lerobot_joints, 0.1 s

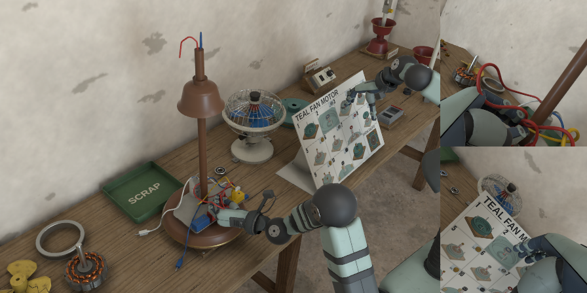R joints 170 18 31 75 59 -49 -41, 500 -243 312, 0 0 -100, 100 0 0, 81, tips 13 -10 103, 18 89 104, 3 90 105, -11 90 102. L joints 155 -1 18 127 57 42 128, 571 232 164, 95 -27 -15, -27 -96 0, 0, tips 13 -35 104, 21 -42 105, 6 -49 106, -8 -35 49. Torso joints 474. Camera -163 769 1060, 63 -47 -61, -60 -80 0
{"right_j1.pos": 169.8, "right_j2.pos": 18.4, "right_j3.pos": 30.8, "right_j4.pos": 75.0, "right_j5.pos": 59.0, "right_j6.pos": -49.2, "right_j7.pos": -41.2, "right_grip.pos": 100, "right_thumb_x.pos": 12.5, "right_thumb_y.pos": -10.3, "right_thumb_z.pos": 103.3, "right_index_x.pos": 17.8, "right_index_y.pos": 89.0, "right_index_z.pos": 104.3, "right_middle_x.pos": 3.3, "right_middle_y.pos": 89.6, "right_middle_z.pos": 105.3, "right_ring_x.pos": -10.5, "right_ring_y.pos": 89.9, "right_ring_z.pos": 102.2, "left_j1.pos": 154.6, "left_j2.pos": -1.1, "left_j3.pos": 18.4, "left_j4.pos": 127.3, "left_j5.pos": 57.4, "left_j6.pos": 41.6, "left_j7.pos": 127.5, "left_grip.pos": 0, "left_thumb_x.pos": 13.5, "left_thumb_y.pos": -35.3, "left_thumb_z.pos": 104.0, "left_index_x.pos": 20.6, "left_index_y.pos": -41.7, "left_index_z.pos": 104.7, "left_middle_x.pos": 5.6, "left_middle_y.pos": -49.1, "left_middle_z.pos": 105.7, "left_ring_x.pos": -8.4, "left_ring_y.pos": -35.4, "left_ring_z.pos": 48.6, "t1.pos": 473.8}

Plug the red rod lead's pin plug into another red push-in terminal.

{"right_j1.pos": 170.0, "right_j2.pos": 18.4, "right_j3.pos": 30.8, "right_j4.pos": 75.1, "right_j5.pos": 59.1, "right_j6.pos": -49.3, "right_j7.pos": -41.3, "right_grip.pos": 100, "right_thumb_x.pos": 12.5, "right_thumb_y.pos": -10.3, "right_thumb_z.pos": 103.3, "right_index_x.pos": 17.8, "right_index_y.pos": 89.0, "right_index_z.pos": 104.3, "right_middle_x.pos": 3.3, "right_middle_y.pos": 89.6, "right_middle_z.pos": 105.3, "right_ring_x.pos": -10.6, "right_ring_y.pos": 89.9, "right_ring_z.pos": 102.2, "left_j1.pos": 156.8, "left_j2.pos": -0.4, "left_j3.pos": 18.5, "left_j4.pos": 129.7, "left_j5.pos": 57.3, "left_j6.pos": 41.2, "left_j7.pos": 127.5, "left_grip.pos": 40, "left_thumb_x.pos": 12.5, "left_thumb_y.pos": -15.3, "left_thumb_z.pos": 104.0, "left_index_x.pos": 20.6, "left_index_y.pos": -62.7, "left_index_z.pos": 104.7, "left_middle_x.pos": 5.6, "left_middle_y.pos": -63.1, "left_middle_z.pos": 104.7, "left_ring_x.pos": -8.4, "left_ring_y.pos": -34.4, "left_ring_z.pos": 53.6, "t1.pos": 473.7}
